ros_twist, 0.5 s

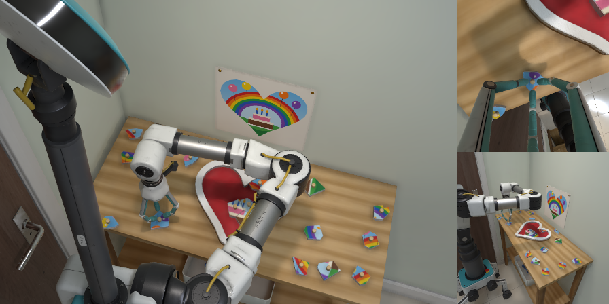R 396 15 54, 1 -1 -100, -87 -50 -1, 22, tips 0 -17 199, 15 9 200, -15 9 199. Base. Camera -310 -299 1472, 56 9 -82, 19 -98 2

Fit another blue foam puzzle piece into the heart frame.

twist: {linear: {x: -0.001, y: 0.001, z: -0.016}, angular: {x: 0.00, y: 0.00, z: 0.00}}
gripper: {position: 0.020}
thumb: {thumb_x: 0.000, thumb_y: 0.002, thumb_z: -0.001}
index: {index_x: -0.004, index_y: -0.003, index_z: -0.002}
middle: {middle_x: 0.003, middle_y: -0.001, middle_z: -0.001}
cmd_vel: {linear: {x: 0.000, y: 0.000}, angular: {z: 0.000}}
